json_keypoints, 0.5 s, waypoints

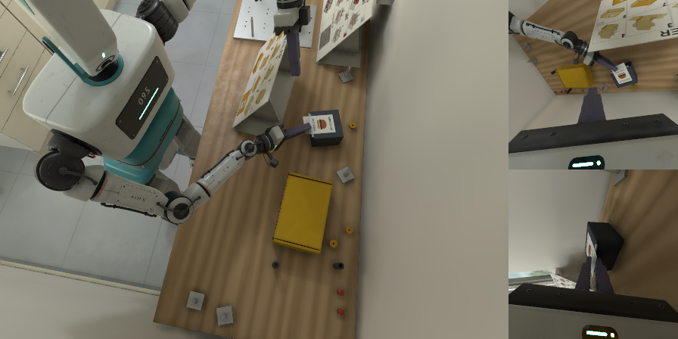R 536 260 861, 62 74 -26, -26 -12 -96, 10. L 464 255 1159, 30 -37 -88, 0 92 -39, 0. Base. Camera 573 -269 1815, -16 30 -94, 93 37 -4
{"right": {"points": [461.5, 171.7, 892.2, 540.2, 262.0, 875.3, 532.4, 258.3, 846.3]}, "left": {"points": [428.0, 298.9, 1264.8, 464.3, 264.0, 1155.5, 464.2, 245.5, 1163.2]}, "base": [0.0, 0.0, 0.000]}

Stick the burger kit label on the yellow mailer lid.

{"right": {"points": [462.6, 172.1, 900.5, 539.6, 261.7, 877.2, 534.2, 259.1, 858.1]}, "left": {"points": [428.0, 299.2, 1265.0, 464.3, 264.3, 1155.7, 464.2, 245.7, 1163.4]}, "base": [-0.1, 0.0, 0.000]}
